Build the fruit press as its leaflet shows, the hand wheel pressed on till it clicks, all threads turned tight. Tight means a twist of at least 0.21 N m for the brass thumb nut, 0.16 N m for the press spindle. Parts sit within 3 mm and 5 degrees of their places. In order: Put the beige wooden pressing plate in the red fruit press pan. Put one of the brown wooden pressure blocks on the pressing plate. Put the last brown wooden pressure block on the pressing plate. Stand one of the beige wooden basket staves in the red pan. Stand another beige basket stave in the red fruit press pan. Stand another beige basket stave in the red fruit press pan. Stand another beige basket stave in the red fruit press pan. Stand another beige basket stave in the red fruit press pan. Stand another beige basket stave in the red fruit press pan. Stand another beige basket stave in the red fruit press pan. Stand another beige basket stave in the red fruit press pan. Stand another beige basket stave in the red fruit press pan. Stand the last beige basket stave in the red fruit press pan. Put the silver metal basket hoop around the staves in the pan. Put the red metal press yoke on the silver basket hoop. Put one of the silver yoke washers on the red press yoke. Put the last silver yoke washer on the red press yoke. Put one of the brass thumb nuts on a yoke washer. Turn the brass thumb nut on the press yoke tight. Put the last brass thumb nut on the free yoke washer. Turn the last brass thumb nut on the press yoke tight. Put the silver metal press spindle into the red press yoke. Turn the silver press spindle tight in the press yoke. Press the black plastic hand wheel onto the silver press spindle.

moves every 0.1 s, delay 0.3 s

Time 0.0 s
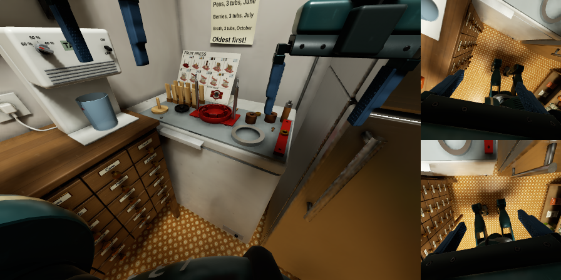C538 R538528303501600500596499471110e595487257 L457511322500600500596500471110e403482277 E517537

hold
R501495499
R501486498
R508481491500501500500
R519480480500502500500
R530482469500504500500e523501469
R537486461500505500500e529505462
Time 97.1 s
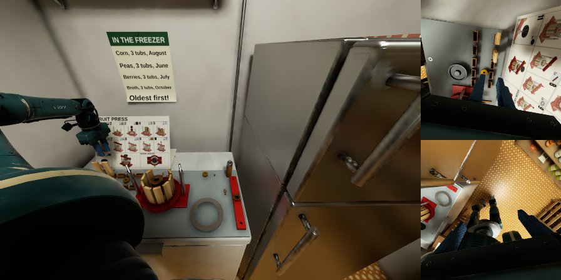C534 R571522259500600500578500437110e608494200 L375602380500600500505500600025e391526309 E534534

L500510500
hold
hold
L500506500
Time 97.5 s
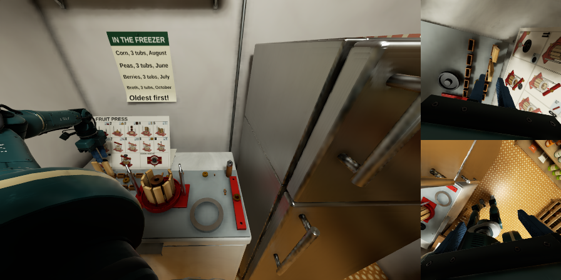C534 R571522259500600500578500437110e608494200 L369614381500600500498500600025e391537313 E534534

L500512500
L501514500500499500500
L501512500
L500507500
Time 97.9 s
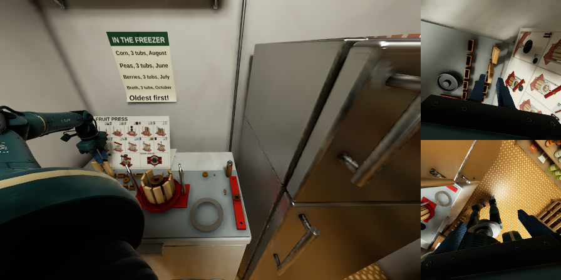C534 R571522259500600500578500437110e608494200 L369615381499600500498500600025e391537313 E534534

L500502500500500500475
hold
hold
hold
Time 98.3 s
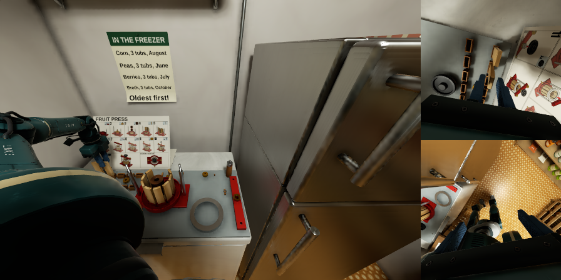C534 R571522259500600500578500437110e608494200 L369620381499600500497500600025e391540314 E534534

hold
hold
L500498500
L500490500
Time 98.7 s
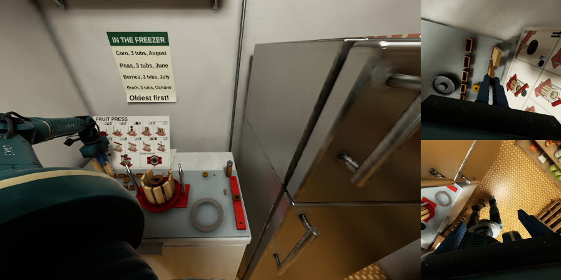C534 R571522259500600500578500437110e608494200 L369620381499600500497500600008e391540314 E534534

L500480500
L502469500
L506463501
L520474502500498500500
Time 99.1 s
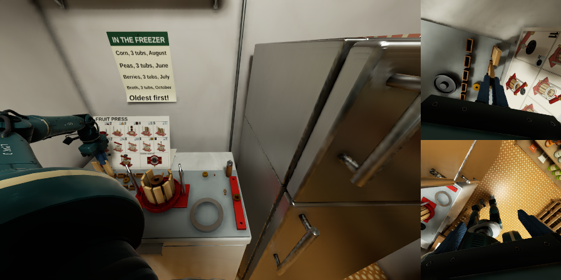C534 R571522259500600500578500437110e608494200 L369617381499600500497500600008e391539313 E534534

L536489503500495500500
L551497504500494500500
L560500505500493499500
L563501504500493499500
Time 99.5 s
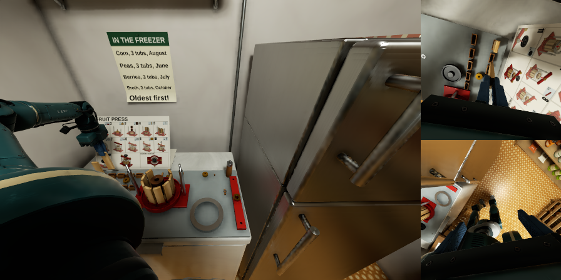C534 R571522259500600500578500437110e608494200 L378605382499600500493500600008e391529311 E534534

L563500502500492499500
L562500496500492500500
L561500488500492500500
L557500477500492499500
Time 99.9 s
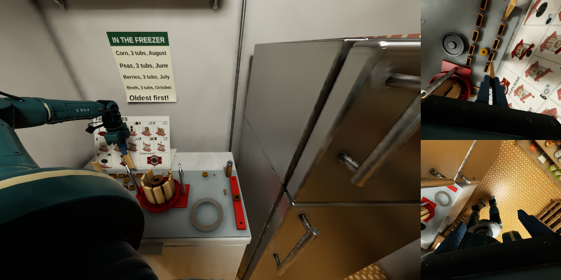C534 R571522259500600500578500437110e608494200 L405605383499600500483499599008e392529312 E534534

L551499469500493499500
L541500468500494499500
L528502472500495499500
L515507483
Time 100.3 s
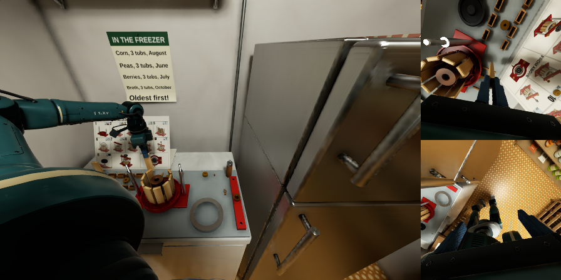C534 R571522259500600500578500437110e608494200 L428605376499600501473499596008e393529313 E534534

L505512494
L501510499
hold
hold
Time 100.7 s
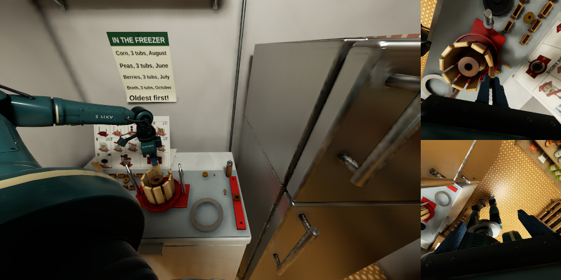C534 R571522259500600500578500437110e608494200 L438608367500600501468499595008e393526313 E534534

hold
L500502500
L500504500
L500506500
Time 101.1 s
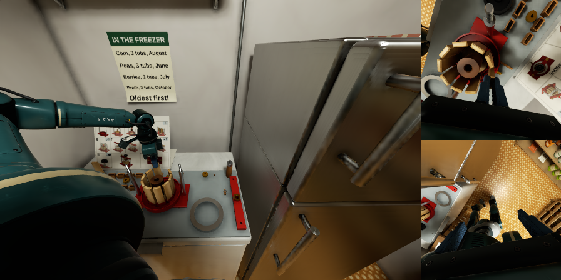C534 R571522259500600500578500437110e608494200 L438608367500600501468499595008e393526313 E534534

L500507500
L499509500
L499510500
L500510500
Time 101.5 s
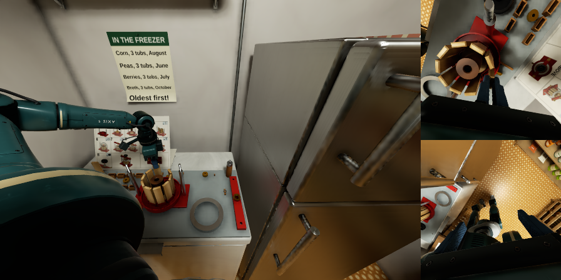C534 R571522259500600500578500437110e608494200 L439611367500600501468499595008e393528314 E534534

L500506500
L500503500
hold
hold
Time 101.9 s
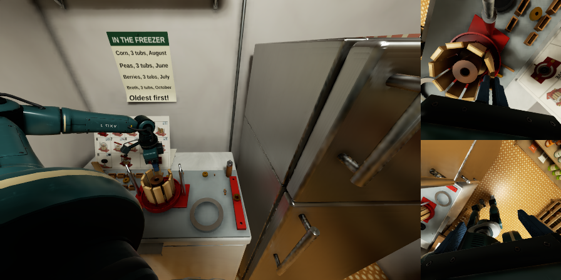C534 R571522259500600500578500437110e608494200 L438615367500600501468499595008e393530314 E534534

hold
L500500500500500500510
L500500500500500500506
hold
hold
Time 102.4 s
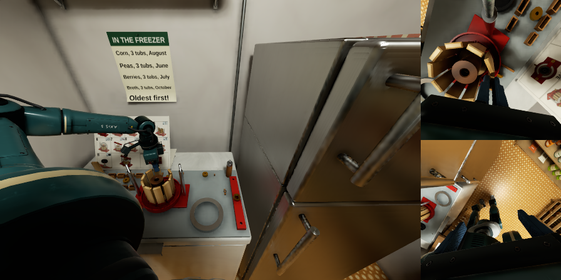C534 R571522259500600500578500437110e608494200 L438615367500600501468499595009e393531314 E534534

L500495500
L500486500
L494478501
L484475503500502500500
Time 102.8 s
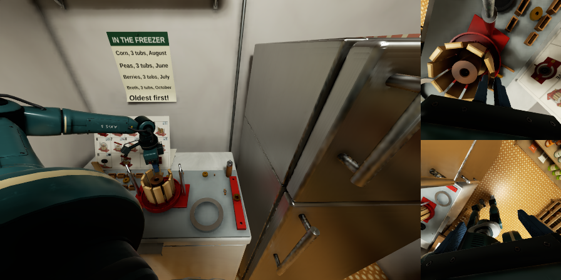C534 R571522259500600500578500437110e608494200 L438615367500600501468499595014e393530314 E534534

L469481506499504500511
L453492509499505500500
L442500511500506500500
L438501511500507500500
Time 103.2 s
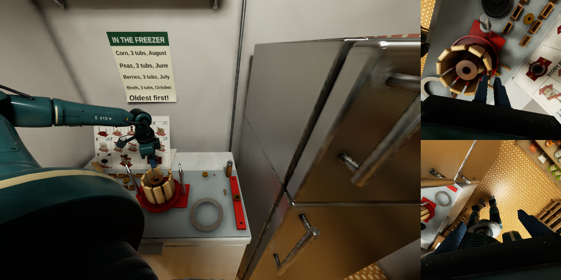C534 R571522259500600500578500437110e608494200 L433605368500600501470499595014e393521310 E534534

L438501511500507500500
L438501511500507501500
L438502511500507501500
L438502511500507500500
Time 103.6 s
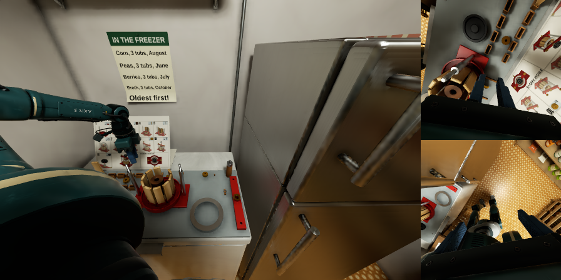C534 R571522259500600500578500437110e608494200 L408604372500600500479500598025e391519306 E534534

L439501511500507500500
L440500512500507501500
L446504511500506501500
L457512509501505501500
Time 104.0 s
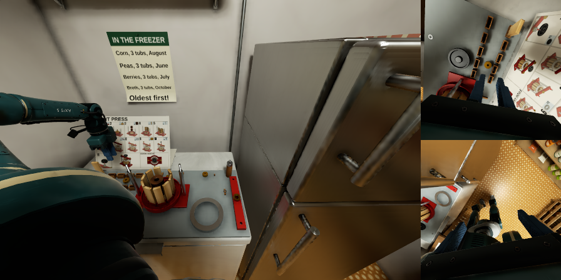C534 R571522259500600500578500437110e608494200 L380605377500600500489500599025e390526307 E534534

L471519505500504501500
L487522502
L497519501
L499509501
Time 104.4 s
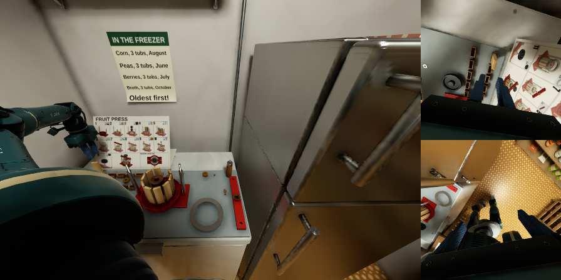C534 R571522259500600500578500437110e608494200 L361607380500600501496499600025e391538313 E534534

hold
L500500500
hold
L500502500
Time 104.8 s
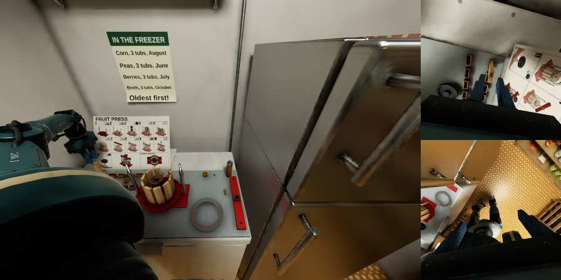C534 R571522259500600500578500437110e608494200 L357614381500600500498500600025e393547316 E534534

L500507500
L501512500
L501513500
L500511499
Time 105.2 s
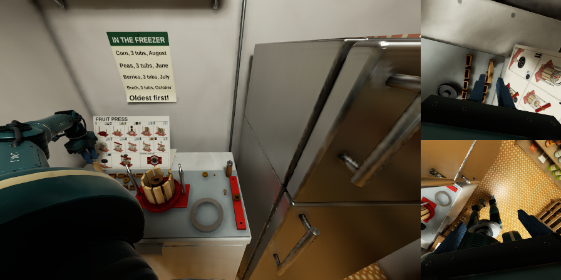C534 R571522259500600500578500437110e608494200 L357615381500600500498500600025e393548316 E534534

hold
L500501500500499500475
hold
L501500500500500500500
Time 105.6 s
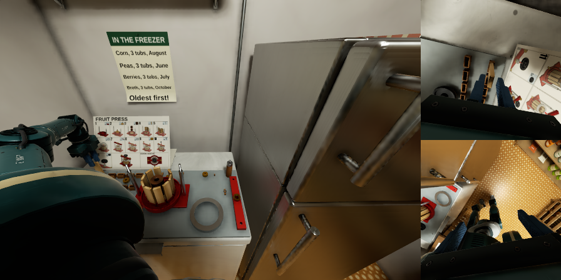C534 R571522259500600500578500437110e608494200 L357620380500600500498500600025e394550316 E534534

L500500500
hold
hold
L500495500
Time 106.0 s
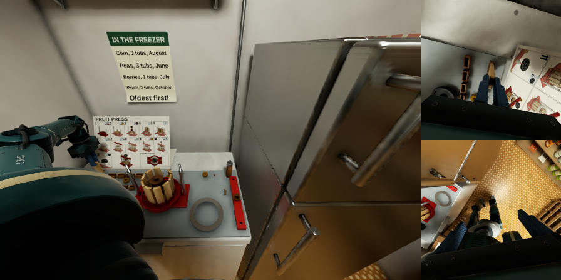C534 R571522259500600500578500437110e608494200 L357620380500600500497500600008e394550316 E534534

L501485500
L501470500
L500453500
L500445500
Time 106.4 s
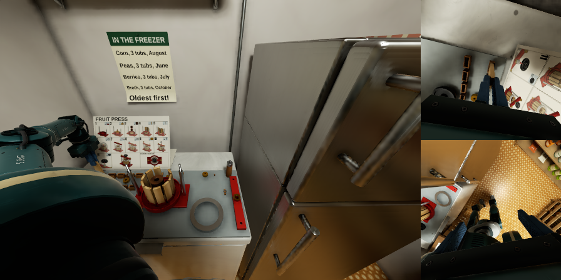C534 R571522259500600500578500437110e608494200 L357618380500600500497500600008e393548316 E534534

L500451500
L500459500
L501462500
L503462499
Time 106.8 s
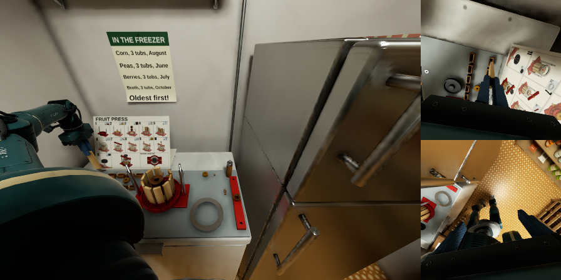C534 R571522259500600500578500437110e608494200 L357598381499600500497500600008e391539314 E534534

L506465499500501500500
L511479499500502500500
L515493498500502500500
L516500498
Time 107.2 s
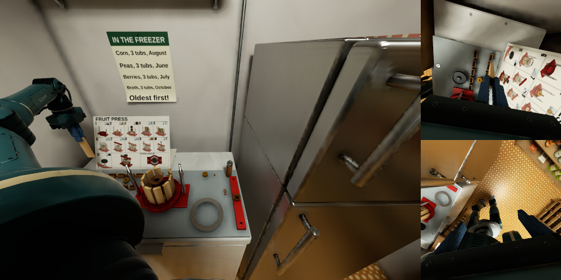C534 R571522259500600500578500437110e608494200 L358581380500600500497500600008e392534313 E534534

L516501497500501500500
L516500497500502500500
L519499496500502499500
L535499495500504499500
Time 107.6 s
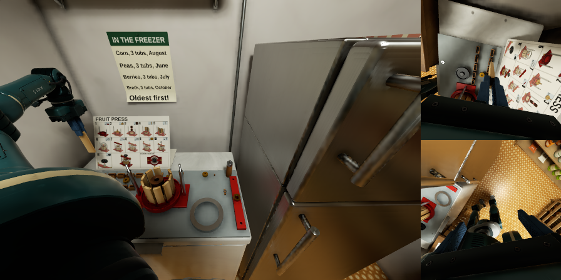C534 R571522259500600500578500437110e608494200 L365578379499600500500500600008e389531308 E534534

L553500491500506500500
L563500489500506500500
L565500489500506499500
L564500490500507499500
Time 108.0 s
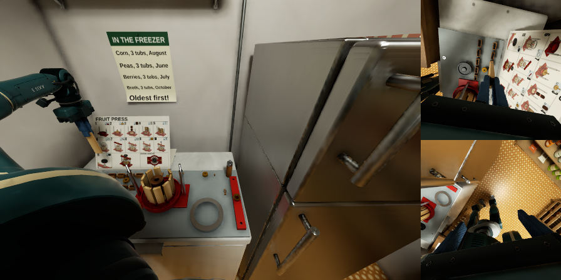C534 R571522259500600500578500437110e609494200 L377577378499600500505500600008e387525302 E534534

L564500490500507499500
L565499490500507499500
L565499490500507500500
L564500491500507500500
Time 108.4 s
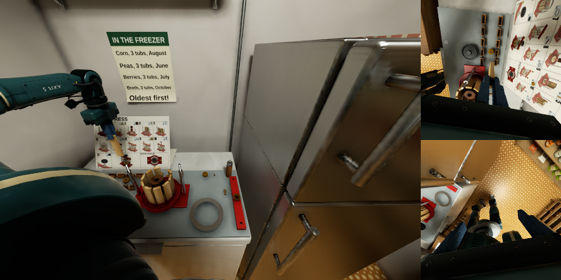C534 R571522259500600500578500437110e608494200 L405578373499600501515500599008e387523301 E534534

L562501492500506499500
L550504493500505499500
L535510495500503500500
L520527497500502500500
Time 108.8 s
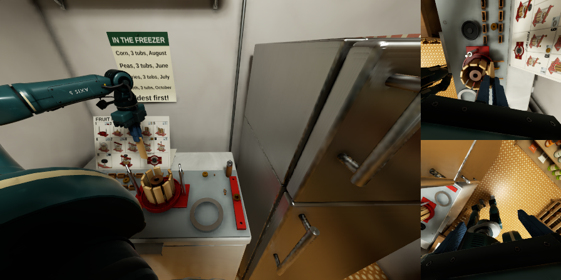C534 R571522259500600500578500437110e608494200 L434578369499600501525500597008e390534311 E534534

L508545499
L500554500
L500553500
L500540500
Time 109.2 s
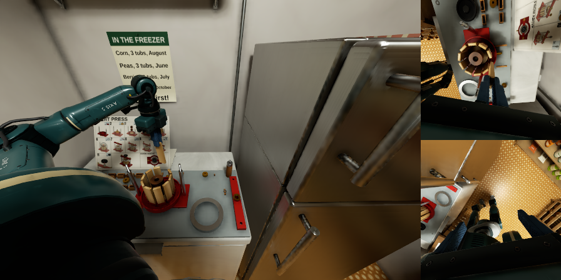C534 R571522259500600500578500437110e608494200 L447586367499600501530500596008e393546316 E534534

L500526500
L499512500
hold
hold
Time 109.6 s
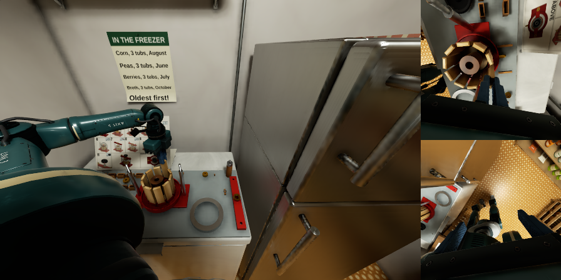C534 R571522259500600500578500437110e608494200 L447607367499600500530500595008e393546316 E534534

hold
L500502500
L500505499
L500507499
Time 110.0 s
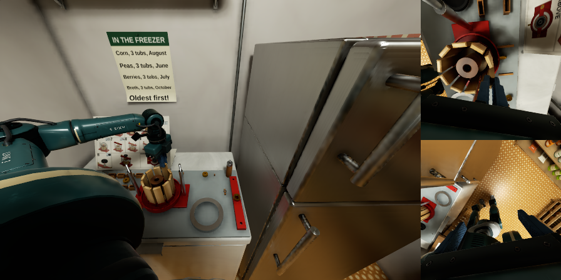C534 R571522259500600500578500437110e608494200 L447608367499600501530500595008e393546316 E534534

L500507500
L500509500
L500510500
L500509500
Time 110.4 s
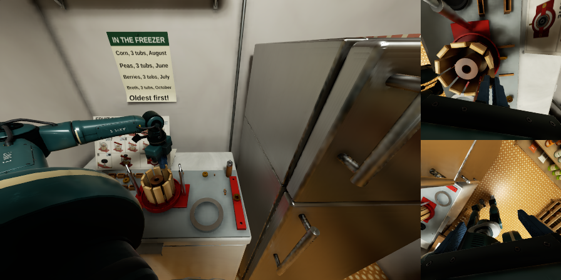C534 R571522259500600500578500437110e608494200 L447611367499600501530500595008e393546316 E534534

L500507500
hold
hold
hold
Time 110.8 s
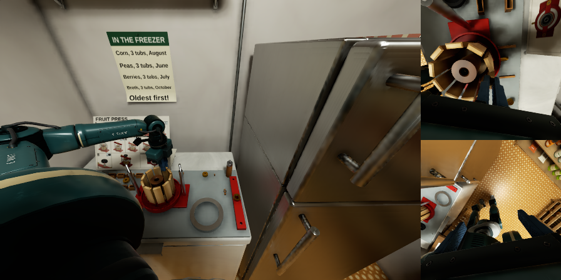C534 R571522259500600500578500437110e608494200 L447615367499600501530500595008e393548316 E534534

L500501500499500500510
L500501500499500500506
hold
hold
L500498500
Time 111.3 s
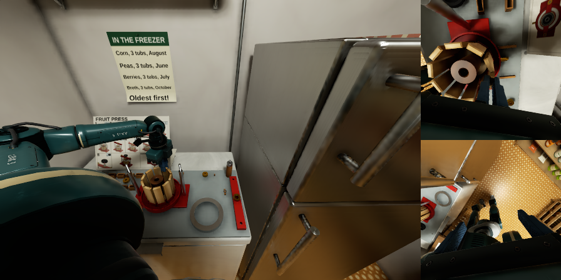C534 R571522259500600500578500437110e608494200 L447615367499600500530500595008e393548316 E534534

L500489500
L502480500
L510478501
L522481503500499500526e512530511
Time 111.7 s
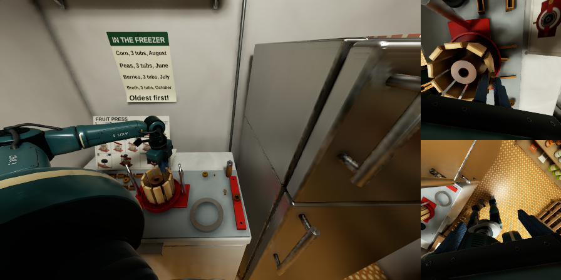C534 R571522259500600500578500437110e608494200 L447614366499600500530501595014e393548316 E534534

L539493505500498500500e528550520
L554503505e544557526
L561509498500498500500e547541526
L561510488e541520523
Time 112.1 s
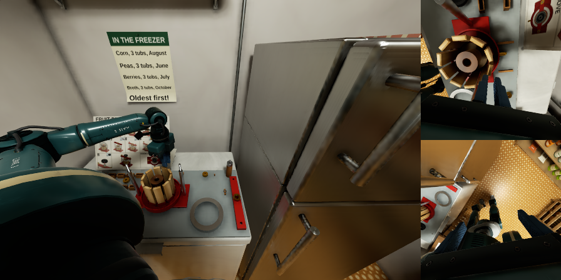C534 R571522259500600500578500437110e608494200 L452606367499600500529500596017e396553318 E534534

L555510474500498500500e532511516
L546512463e523507510
L538522460500499500500e518511505
L531533463500499500500
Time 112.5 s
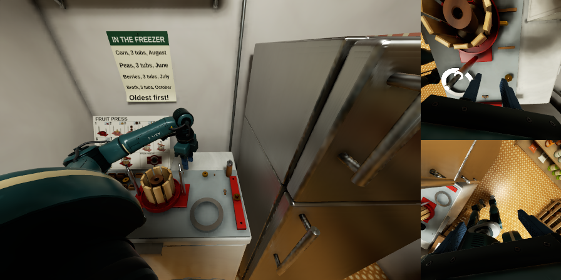C534 R571522259500600500578500437110e608494200 L480609364499600500526500597040e418572331 E534534

L521545474500499499500
L511551486
L504542494
L501528499
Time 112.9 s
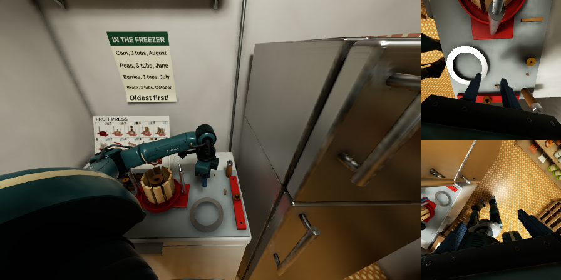C534 R571522259500600500578500437110e608494200 L496621348498600500524500597040e425579331 E534534

L499514501
L499504500
hold
hold
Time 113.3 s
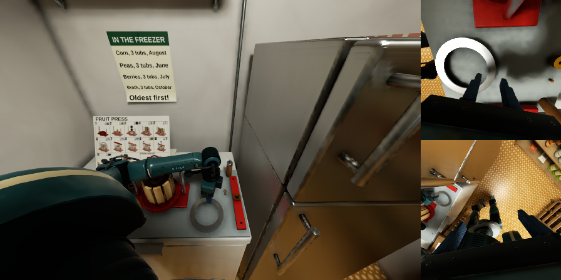C534 R571522259500600500578500437110e608494200 L498637346499600500524500597040e426583329 E534534

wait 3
L501499500
hold
L500500500
hold
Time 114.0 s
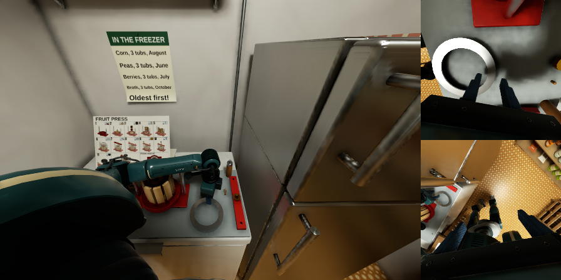C534 R571522259500600500578500437110e608494200 L498638346499600500524500597040e425583329 E534534

L500501500
L500507500
L500513500
L499515500
L499514501
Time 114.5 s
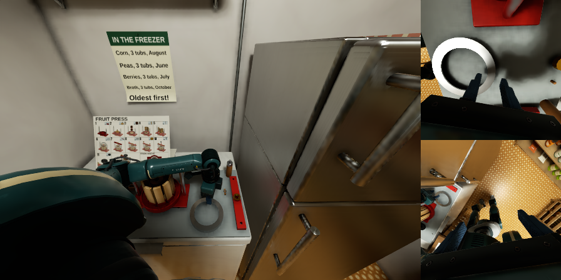C534 R571522259500600500578500437110e608494200 L498639346499600500524500597040e426584328 E534534

L500508500
L500502500500499500460
hold
L500500500500500500500
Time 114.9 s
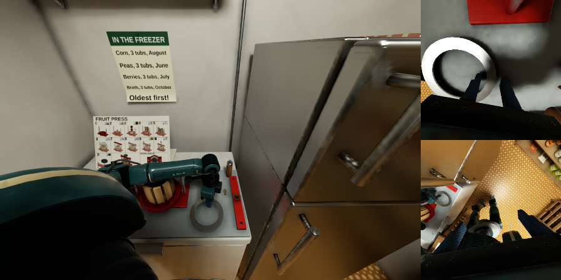C534 R571522259500600500578500437110e608494200 L498644346499600500524500597040e426585327 E534534

hold
hold
hold
L500498500
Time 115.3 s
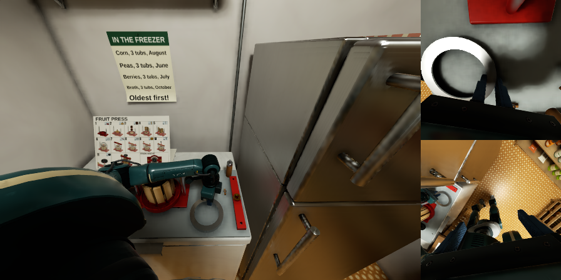C534 R571522259500600500578500437110e608494200 L498644346499600500524500597018e426585327 E534534

L500490500
L500479500
L498461500
L495447498
L483446494
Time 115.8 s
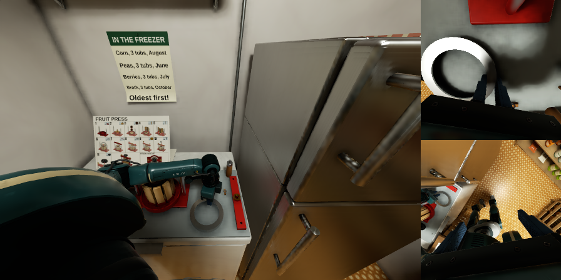C534 R571522259500600500578500437110e608494200 L498641346499600500524500597017e425584328 E534534

L469452489
L456464485
L447476483
L444483488
